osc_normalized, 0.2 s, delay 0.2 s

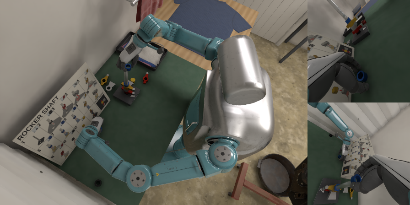R 495 -91 288, 5 -5 -100, 72 70 0, 23, tips 15 25 124, 21 62 126, 4 63 125. L 592 150 18, 5 1 -100, -12 99 0, 49, tips 16 -15 125, 22 -79 126, 4 -78 126. Base. Camera 357 414 1012, -2 -44 -90, -97 -20 11

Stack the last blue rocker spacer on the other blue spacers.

[0.013, -0.007, -0.005, -0.001, -0.001, -0.005, 0.85, 0.000, 0.000, 0.000, 0.000, 0.000, 0.000, 0.000, 0.000, 0.000, 0.000, 0.000, 0.000, 0.000, 0.000, 0.000, -0.02, 0.000, 0.000, 0.000, 0.000, 0.000, 0.000, 0.000, 0.000, 0.000, 0.000, 0.000, 0.000]
